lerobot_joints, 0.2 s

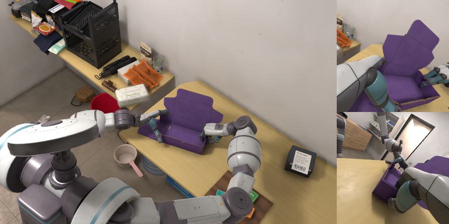R joints 72 38 -68 65 121 -77 -92, 732 -172 939, -1 27 -96, -26 93 26, 0, tips 23 44 151, 25 70 153, 9 57 76. L joints 37 40 -47 108 31 -33 91, 677 20 944, 15 -85 -51, -98 -21 6, 119, tips 22 33 140, 29 -150 140, 5 -148 142. Torso joints 550. Base. Camera -294 -599 2486, 53 34 -77, 57 -82 3
{"right_j1.pos": 72.2, "right_j2.pos": 38.0, "right_j3.pos": -67.7, "right_j4.pos": 65.0, "right_j5.pos": 120.8, "right_j6.pos": -77.0, "right_j7.pos": -91.9, "right_grip.pos": 0, "right_thumb_x.pos": 22.6, "right_thumb_y.pos": 44.2, "right_thumb_z.pos": 151.3, "right_index_x.pos": 24.7, "right_index_y.pos": 69.7, "right_index_z.pos": 153.3, "right_middle_x.pos": 9.1, "right_middle_y.pos": 57.0, "right_middle_z.pos": 75.7, "left_j1.pos": 37.3, "left_j2.pos": 40.1, "left_j3.pos": -47.3, "left_j4.pos": 107.5, "left_j5.pos": 30.7, "left_j6.pos": -32.8, "left_j7.pos": 90.6, "left_grip.pos": 100, "left_thumb_x.pos": 22.0, "left_thumb_y.pos": 33.3, "left_thumb_z.pos": 139.6, "left_index_x.pos": 29.4, "left_index_y.pos": -149.9, "left_index_z.pos": 139.5, "left_middle_x.pos": 5.3, "left_middle_y.pos": -148.0, "left_middle_z.pos": 142.3, "t1.pos": 550.4, "forward.pos": 0.0, "left.pos": 0.0, "turn_left.pos": 0.0}

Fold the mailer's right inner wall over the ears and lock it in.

{"right_j1.pos": 71.8, "right_j2.pos": 36.9, "right_j3.pos": -68.2, "right_j4.pos": 62.9, "right_j5.pos": 120.6, "right_j6.pos": -77.5, "right_j7.pos": -92.6, "right_grip.pos": 0, "right_thumb_x.pos": 23.3, "right_thumb_y.pos": 49.3, "right_thumb_z.pos": 150.6, "right_index_x.pos": 25.5, "right_index_y.pos": 64.5, "right_index_z.pos": 151.6, "right_middle_x.pos": 9.0, "right_middle_y.pos": 55.6, "right_middle_z.pos": 78.0, "left_j1.pos": 37.6, "left_j2.pos": 39.8, "left_j3.pos": -47.1, "left_j4.pos": 107.6, "left_j5.pos": 30.3, "left_j6.pos": -33.1, "left_j7.pos": 90.6, "left_grip.pos": 100, "left_thumb_x.pos": 21.5, "left_thumb_y.pos": 32.8, "left_thumb_z.pos": 140.0, "left_index_x.pos": 30.1, "left_index_y.pos": -147.5, "left_index_z.pos": 140.8, "left_middle_x.pos": 5.0, "left_middle_y.pos": -148.5, "left_middle_z.pos": 141.7, "t1.pos": 548.6, "forward.pos": 0.0, "left.pos": -0.1, "turn_left.pos": 0.0}
